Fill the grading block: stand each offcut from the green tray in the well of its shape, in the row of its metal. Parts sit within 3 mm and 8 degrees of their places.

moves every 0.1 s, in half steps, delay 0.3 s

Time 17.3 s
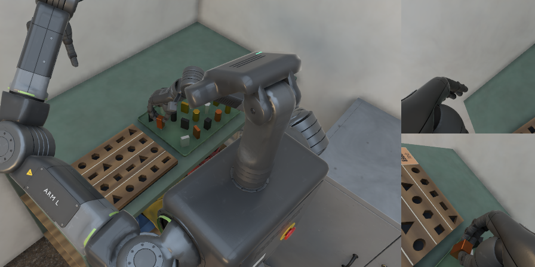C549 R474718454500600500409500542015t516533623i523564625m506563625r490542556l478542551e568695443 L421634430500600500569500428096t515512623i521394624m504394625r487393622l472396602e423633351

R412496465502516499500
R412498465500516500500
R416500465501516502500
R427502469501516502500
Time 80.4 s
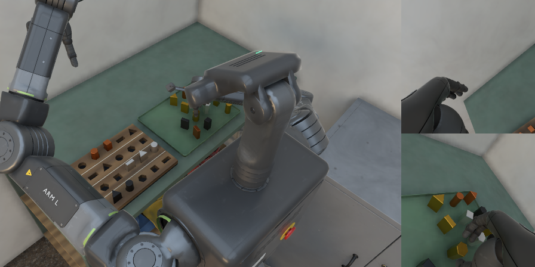C549 R511733482500600500512500599029t515525624i524569625m506569626r490541566l478539559e586686445 L421634430500600500569500428096t515512623i521394624m504394625r487393622l472396602e423633351

R501496497t501513497i499493498m500493498
Rt501512497i499493498m500494498r500500497l500500498
Rt501513496i499492498m500494498r500500497l500500498
Rt501514496m500493498l500501498
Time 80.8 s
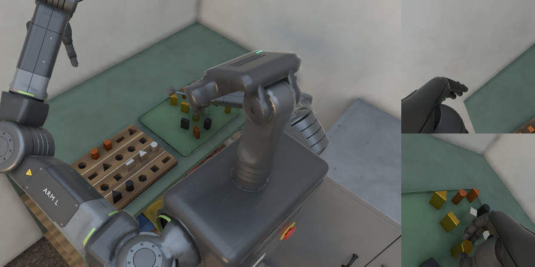C549 R511736482500600500512500599017t515532623i524565625m506564624r490541563l479540557e587687445 L421634430500600500569500428096t515512623i521394624m504394625r487393622l472396602e423633351

R501494497t501515495i499491498r500500497l501501498
R501488497t501516495m500493498l500501498
R499472498t502517495i498490497m500492497r500501497l500501498
R498454496500498500500l500500498
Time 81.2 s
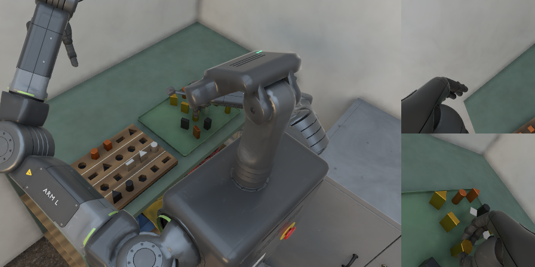C549 R511736482500600500512500599017t515532623i524564625m506563624r490541560l479540555e587687445 L421634430500600500569500428096t515512623i521394624m504394625r487393622l472396602e423633351

R492434493500488500500l500501498
R483422486500476500500t502518494i498489497m499491497r499501499
R456432465500468500500t502519493m499491496e483480516
R431454444500462500500r500501499e460496514
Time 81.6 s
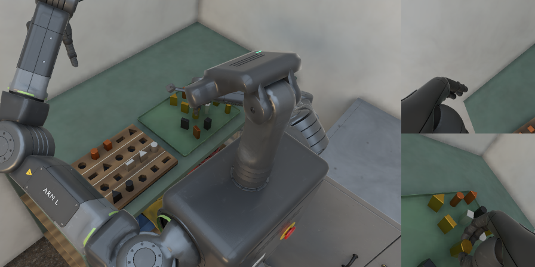C549 R511729482500600500510500599016t515532624i524564625m506563625r490541557l479541552e587684446 L421634430500600500569500428096t515512623i521394624m504394625r487393622l472396602e423633351

R414478431500460500500t502517494m500492497r500501499e444512508
R410492431500460500500t502516495i498490497e438516504
R407496430500460500500m500493498e435516501
R409496429500462500500t502515495e433516497
